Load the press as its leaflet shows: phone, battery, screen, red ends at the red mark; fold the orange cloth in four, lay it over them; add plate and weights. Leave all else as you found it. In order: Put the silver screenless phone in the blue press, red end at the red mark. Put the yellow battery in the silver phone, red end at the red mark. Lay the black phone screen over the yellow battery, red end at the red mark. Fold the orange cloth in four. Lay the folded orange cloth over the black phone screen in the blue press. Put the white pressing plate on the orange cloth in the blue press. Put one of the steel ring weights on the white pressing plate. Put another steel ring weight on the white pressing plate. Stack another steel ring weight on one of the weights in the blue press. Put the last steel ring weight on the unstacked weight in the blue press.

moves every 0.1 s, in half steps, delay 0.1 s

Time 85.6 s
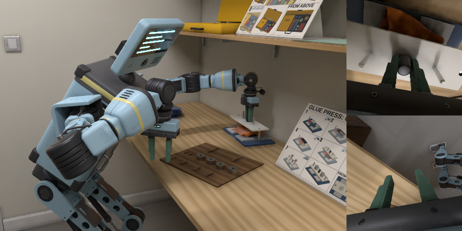C517 R490606487500600500404500528040e437580438 L599630669500600500527500404021e523583683

L498546501
L498542501
L498534501
L498522501
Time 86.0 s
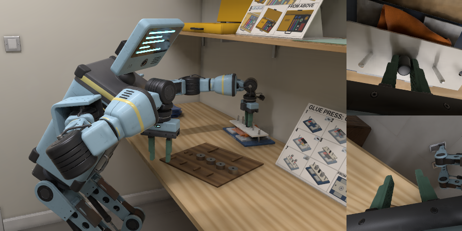C517 R490606487500600500404500527040e437580438 L599639669500600500527500404021e523586683

L497510499
L498506501500500500514
L497504499500500500512
hold
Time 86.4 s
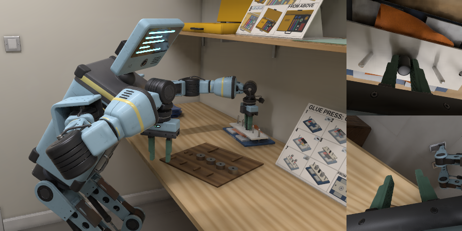C517 R490606487500600500404500527040e437580438 L599642669501600499527499404028e523588684

L500500500
hold
hold
hold
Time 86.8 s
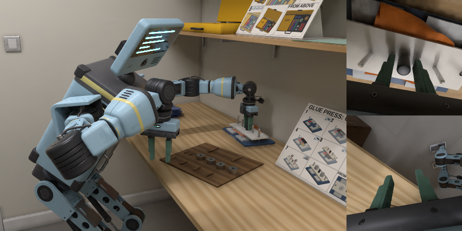C517 R489606487500600500404500528040e437580438 L599642669500600499527499404033e522588684

L500472500
L497446497
L482436479
L465446459501500502518
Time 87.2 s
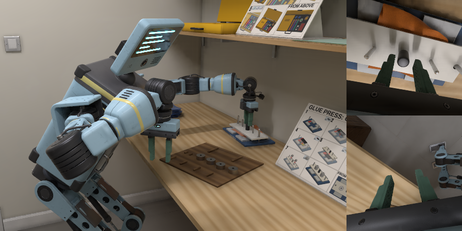C517 R490606487500600500404500528040e437580438 L599636669501600499527499404033e522586684

L442472436
L426500415e473498539
L417514406
L413514403
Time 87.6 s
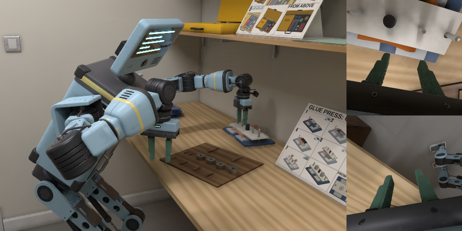C517 R489606487500600500404500527040e437581438 L585630654501600500527500404051e518583691

L413512403
L413514403
L413514401
L411516402e516500478
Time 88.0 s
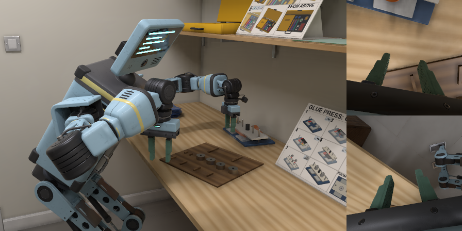C517 R489606487500600500404500528040e438581438 L566633633501600500527500404051e517585693

L413514401e521500469
L413514401e525500462
L413514403
L416512404501500502500
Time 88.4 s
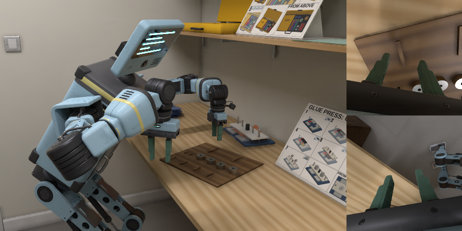C517 R489606487500600500404500528040e438581438 L548635613501600500527500404051e521585687

L424514414
L434510425
L449508444
L463506460
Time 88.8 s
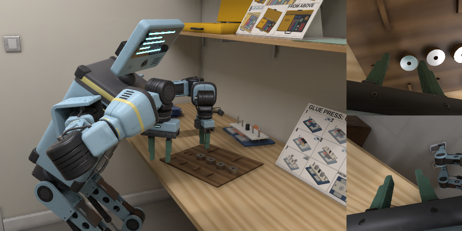C517 R489606487500600500404500528040e438581438 L532638595501600501527501404051e527586674

L480504479
Le501494497
hold
hold
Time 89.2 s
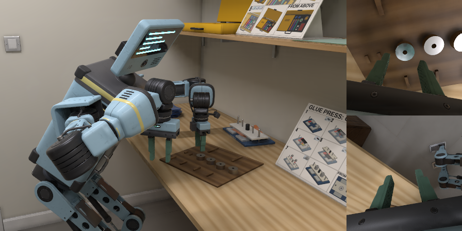C517 R489606487500600500404500527040e438581438 L528639592500600500527500404051e529586669

hold
hold
hold
L502500499
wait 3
L503516501500500500496
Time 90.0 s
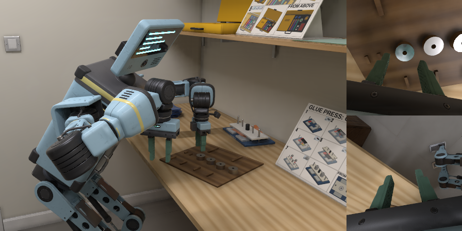C517 R489606487500600500404500528040e438581438 L529639592500600500527500404051e529586669

L506530504
L506536504
L503532501
L500528500
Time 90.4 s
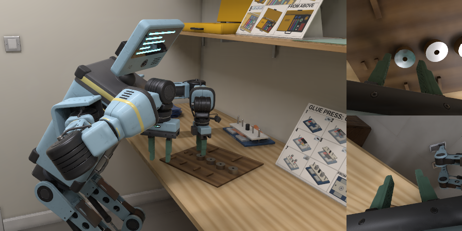C517 R489606487500600500404500528040e438581438 L530644592500600500528500404047e529588669

L500524500
L500514500
hold
hold
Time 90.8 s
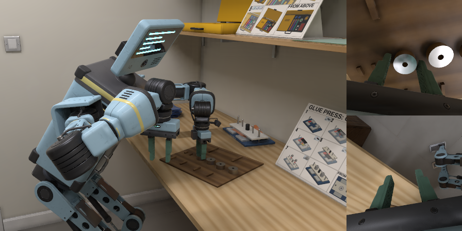C517 R489606487500600500404500528040e438581438 L530649592500600500527500404047e529591669

L500500500500500500485
hold
hold
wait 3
L505474507500500500490
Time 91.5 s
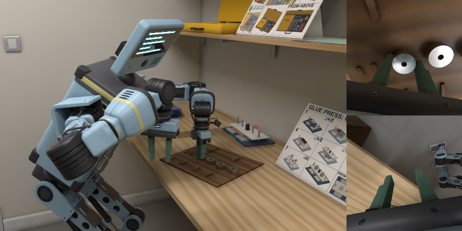C517 R489606487500600500404500528040e438581438 L530648592500600500527500404040e529591669

L514452521
L539454552
L562470587
L575478605e460486581
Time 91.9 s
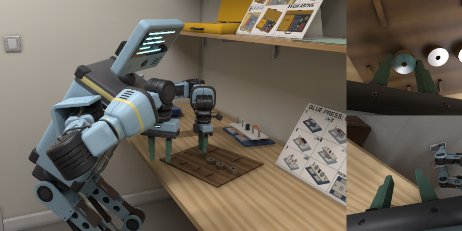C517 R489606486500600500404500528040e438581438 L533642597500600500527500404040e527588675

L576482609500500500500e457488578
L576482609e458492568
L575482607e463494553
L577480607e469492540
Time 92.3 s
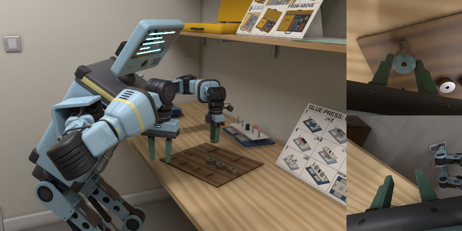C517 R489606487500600500404500528040e438581438 L549638620500600500527500404040e518586691

L576482609e472496535
L576480609e481496524
L575480607e486494515
L577480607e492492507
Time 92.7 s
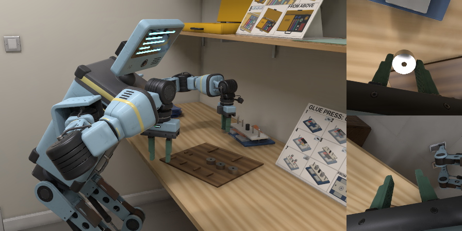C517 R489606487500600500404500528040e438581438 L566634643499600500527500404040e512585699

L577480607
L575482605
L573482602
L565482590
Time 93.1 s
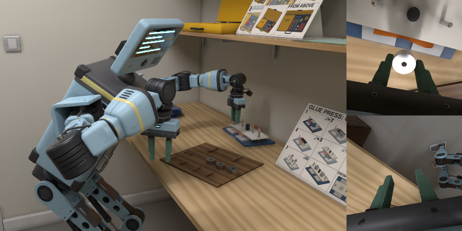C517 R489606487500600500404500527040e437580438 L580630664499600500527500404040e513583698

L553486573
L535498547
L521508524
L510510509
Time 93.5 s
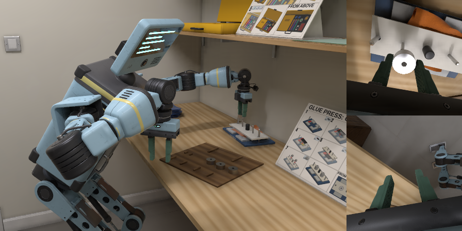C517 R489606487500600500404500528040e437580438 L593627682499600499527500404040e518582692

hold
hold
hold
hold
L504506499499500498500
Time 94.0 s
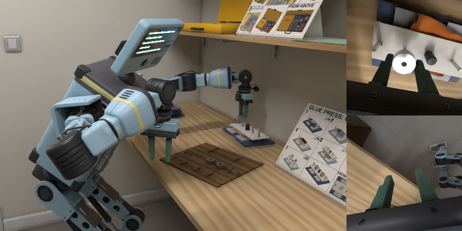C517 R489606487500600500404500527040e437580438 L594629684499600500527500404040e518582691

L504514499
L502522499
L502526499
L502532499
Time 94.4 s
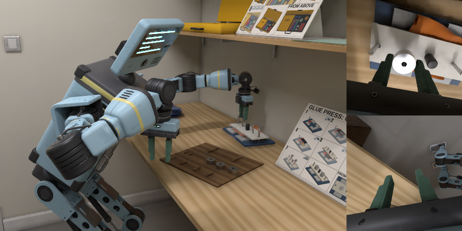C517 R489606487500600500404500527040e437580438 L595632684500600500527500404040e518584691

L502534499
L502532499
L500526500
L500514500
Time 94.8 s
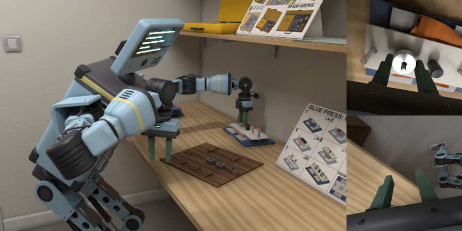C517 R489606487500600500404500527040e437580438 L595640684500600500527500404040e518587691

L500506500500500500514
L500500500500500500513
hold
hold
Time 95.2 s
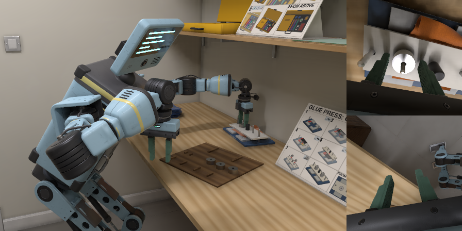C517 R489606487500600500404500528040e437580438 L595641683500600500527500404053e518588691

hold
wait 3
L500474500
L499446496
L488436477
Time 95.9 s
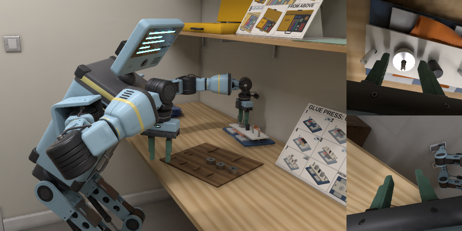C517 R490606487500600500404500528040e437581438 L595637684500600500527500404053e518587691

L472448450500500500503
L458474421e479488526
L446500398e484496522
L438512388
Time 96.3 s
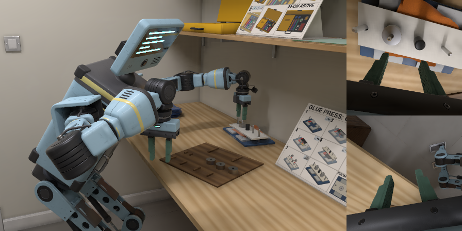C517 R489606487500600500404500528040e437581438 L589629671501600500527500404056e516583694

L437514386
L437514386
L439514384
L439514384
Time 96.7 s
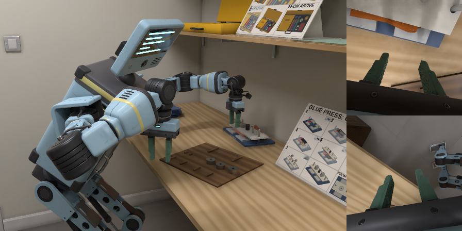C517 R489606487500600500404500528040e438581438 L575631647501600500527500404056e514584696

L437514386e523500469
L437514386e527498461
L439514386e533500448
L437514386501500502500e535504441
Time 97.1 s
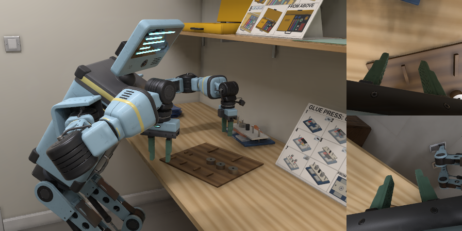C517 R489606487500600500404500528040e438581438 L562634623501600500527500404056e519584690

L437514386e535504435
L438514388e534504427
L441514391e531500419
L447512402
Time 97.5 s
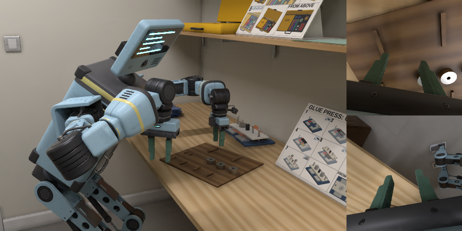C517 R489606487500600500404500528040e438581438 L550637602501600501528501404056e527585675

L454508416
L465506436
L475504453
L488504477
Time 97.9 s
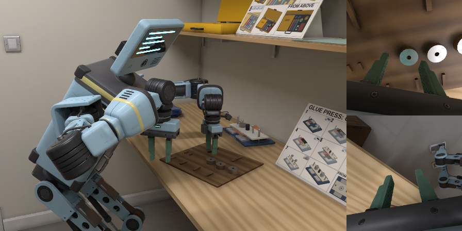C517 R489606487500600500404500528040e438581438 L539639582501600501528501404056e531585660

L495502493
hold
hold
L505514502499502503494
L510526503
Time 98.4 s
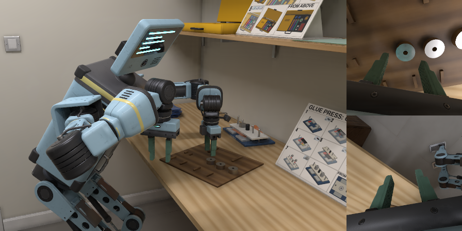C517 R489606487500600500404500527040e438581438 L538639581501600500528500404056e532586657

L508532504
L503530501
L500528500
L500522500
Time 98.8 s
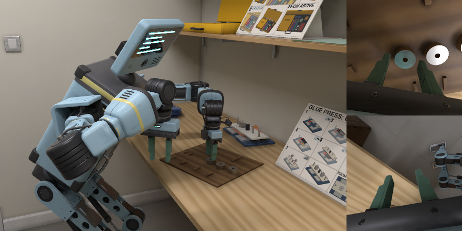C517 R489606487500600500404500528040e438581438 L539645581499600500527500404050e532589658

L500514500
hold
hold
L500498500500500500482
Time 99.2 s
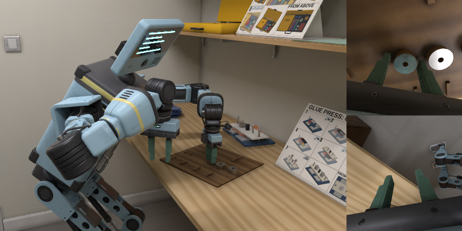C517 R489606487500600500404500528040e438581438 L539649581499600500527500404050e532591658

hold
hold
hold
hold
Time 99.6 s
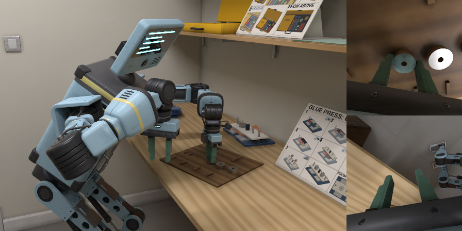C517 R489606487500600500404500528040e438581438 L539648581499600500527500404040e532591658

hold
L506476506
L515452518
L542452549
L568468580
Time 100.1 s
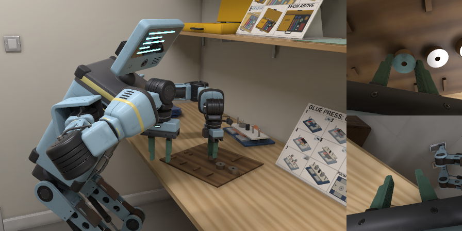C517 R489606487500600500404500528040e438581438 L542642584500600500526500404040e532589660

L583478598
L586478601e478484565
L585478600499500498500
L583478600
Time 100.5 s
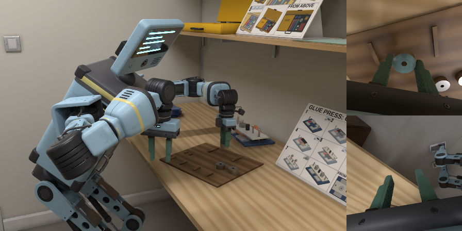C517 R490606487500600500404500527040e438581438 L560637604499600500527500404040e528586673

L584478602
L586478601
L585478600
L585478598
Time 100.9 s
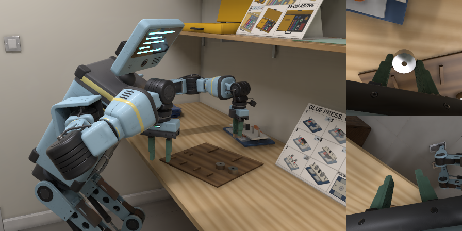C517 R489606487500600500404500528040e437581438 L578633626499600499527500404040e524585681

L583478598
L580480595501500497500
L571482583
L559484566
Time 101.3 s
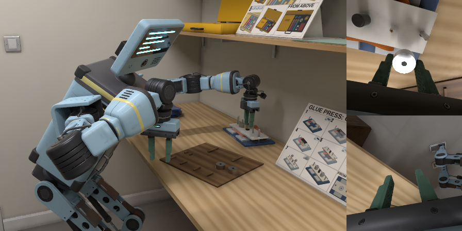C517 R489606487500600500404500528040e438581438 L595629647499600499527499404040e525583679

L540496543
L521508523
L509510507
L503502501
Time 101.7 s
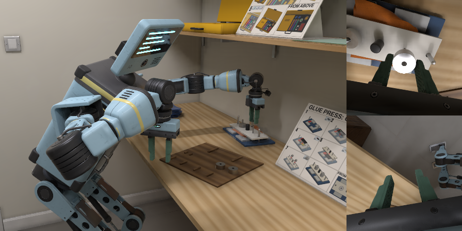C517 R490606487500600500404500527040e438581438 L602629655500600499527499404040e528582673

hold
hold
L499506498502500499500
L499514496
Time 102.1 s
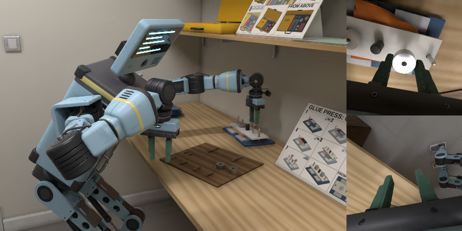C517 R489606487500600500404500527040e438581438 L603629655500600500527500404040e528582673

L499520498
L500524500
L500530500
L502534499
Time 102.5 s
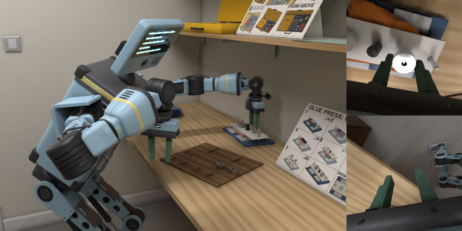C517 R489606487500600500404500527040e438581438 L602634655500600500527500404040e528584673

L502530499
L502526499
L500514500
L500504500500500500515
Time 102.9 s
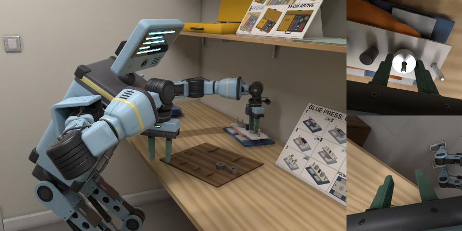C517 R489606487500600500404500528040e438581438 L603640655500600500527500404040e528587673

L500500500500500500513
hold
hold
hold
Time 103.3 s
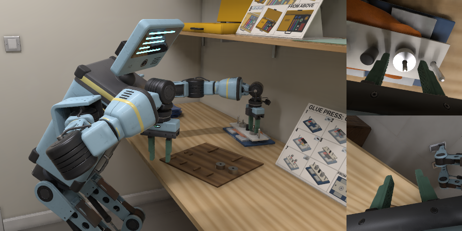C517 R489606487500600500404500528040e438581438 L603640655500600500527500404053e528587673

hold
hold
L500472500
L497446497
L486436477
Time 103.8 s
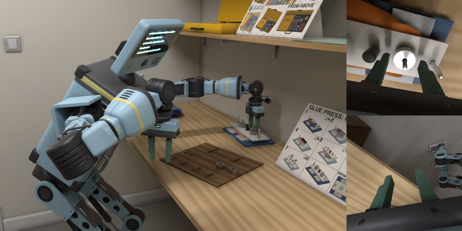C517 R490606487500600500404500528040e438581438 L603636655500600500527500404053e528586673

L472448455500500500504
L456474427e492484520
L441500404e493492517
L434516394e495504510
